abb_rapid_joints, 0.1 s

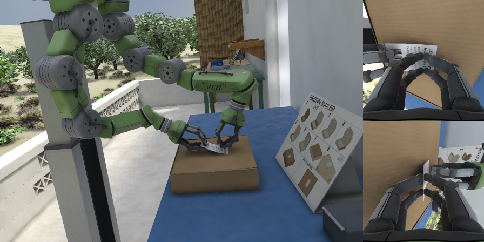R joints -61 -38 39 83 -36 -74 99, 410 13 118, 85 1 -52, 52 0 85, 0, tips 18 -5 146, 18 6 146, -18 6 146, -18 -5 145. L joints -20 28 29 27 59 -136 -108, 489 13 111, -40 0 -91, 91 1 -40, 0, tips 18 6 146, 18 -7 146, -18 -6 146, -18 7 146. Torso joints 826. Base. Camera 500 -1163 544, -14 95 -26, 99 11 -12
T_ROB_R: MoveAbsJ [-61.3,-37.6,39.1,83.4,-36.4,-73.8,99.3], vmax, fine, tool0;
T_ROB_R: g_MoveTo 0.0;
T_ROB_R: Set_thumb [18.5,-4.9,145.7];
T_ROB_R: Set_index [18.4,6.2,145.8];
T_ROB_R: Set_middle [-18.4,5.9,145.5];
T_ROB_R: Set_ring [-18.4,-5.2,145.3];
T_ROB_L: MoveAbsJ [-19.8,28.5,29.3,26.7,59.5,-136.0,-107.6], vmax, fine, tool0;
T_ROB_L: g_MoveTo 0.0;
T_ROB_L: Set_thumb [18.0,6.3,145.7];
T_ROB_L: Set_index [18.4,-6.7,146.1];
T_ROB_L: Set_middle [-18.4,-5.7,145.8];
T_ROB_L: Set_ring [-18.4,7.3,145.6];
Set_torso [825.9];
Set_base [0.0,0.0,0.0];

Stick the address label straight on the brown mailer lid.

T_ROB_R: MoveAbsJ [-61.3,-37.6,39.2,83.4,-36.3,-73.8,99.2], vmax, fine, tool0;
T_ROB_R: Set_thumb [18.5,6.6,139.8];
T_ROB_R: Set_index [18.4,-11.1,136.4];
T_ROB_R: Set_middle [-18.4,-11.3,136.2];
T_ROB_R: Set_ring [-18.4,9.1,138.3];
T_ROB_L: MoveAbsJ [-19.9,28.8,28.1,27.1,58.7,-134.9,-108.4], vmax, fine, tool0;
T_ROB_L: Set_thumb [18.0,3.3,144.9];
T_ROB_L: Set_index [18.4,-3.2,144.7];
T_ROB_L: Set_middle [-18.4,-2.0,144.4];
T_ROB_L: Set_ring [-18.4,3.5,144.4];
Set_base [0.1,0.2,0.0];
